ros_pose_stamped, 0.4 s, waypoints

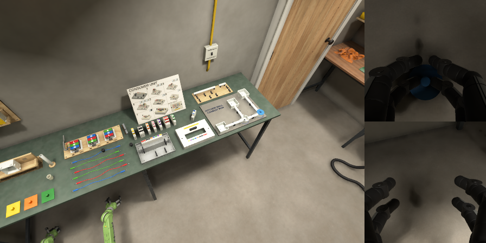R 646 -281 229, 74 -18 -65, -24 -97 0, 84, tips 18 -50 147, 18 50 147, -18 50 147, -18 -50 147. L 645 338 36, 60 13 -79, 22 -98 0, 8, tips 18 12 146, 18 -12 146, -18 -14 147, -18 15 146. Base. Camera -87 -695 2161, 56 -21 -80, -37 -93 -1
right_pose: {position: {x: 0.6457, y: -0.2805, z: 0.2287}, orientation: {x: 0.901, y: -0.111, z: 0.417, w: 0.051}}
right_gripper: {position: 0.0844}
right_thumb: {thumb_x: 0.0183, thumb_y: -0.0502, thumb_z: 0.1466}
right_index: {index_x: 0.0184, index_y: 0.0502, index_z: 0.1468}
right_middle: {middle_x: -0.0184, middle_y: 0.0499, middle_z: 0.1471}
right_ring: {ring_x: -0.0184, ring_y: -0.0499, ring_z: 0.1469}
left_pose: {position: {x: 0.6454, y: 0.3380, z: 0.0360}, orientation: {x: -0.941, y: -0.103, z: -0.321, w: 0.036}}
left_gripper: {position: 0.0083}
left_thumb: {thumb_x: 0.0184, thumb_y: 0.0121, thumb_z: 0.1464}
left_index: {index_x: 0.0184, index_y: -0.0122, index_z: 0.1464}
left_middle: {middle_x: -0.0184, middle_y: -0.0142, middle_z: 0.1467}
left_ring: {ring_x: -0.0184, ring_y: 0.0155, ring_z: 0.1463}
base: {forward: 0.0000, left: 0.0000, turn_left: 0.000}

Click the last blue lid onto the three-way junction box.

right_pose: {position: {x: 0.6456, y: -0.2806, z: 0.2290}, orientation: {x: 0.901, y: -0.111, z: 0.417, w: 0.051}}
right_thumb: {thumb_x: 0.0183, thumb_y: -0.0503, thumb_z: 0.1466}
right_index: {index_x: 0.0184, index_y: 0.0501, index_z: 0.1468}
right_middle: {middle_x: -0.0184, middle_y: 0.0502, middle_z: 0.1471}
right_ring: {ring_x: -0.0184, ring_y: -0.0502, ring_z: 0.1469}
left_pose: {position: {x: 0.6379, y: 0.3172, z: 0.1000}, orientation: {x: -0.943, y: -0.080, z: -0.323, w: 0.028}}
left_gripper: {position: 0.0072}
left_thumb: {thumb_x: 0.0184, thumb_y: 0.0114, thumb_z: 0.1468}
left_index: {index_x: 0.0184, index_y: -0.0116, index_z: 0.1467}
left_middle: {middle_x: -0.0184, middle_y: -0.0113, middle_z: 0.1470}
left_ring: {ring_x: -0.0184, ring_y: 0.0109, ring_z: 0.1469}
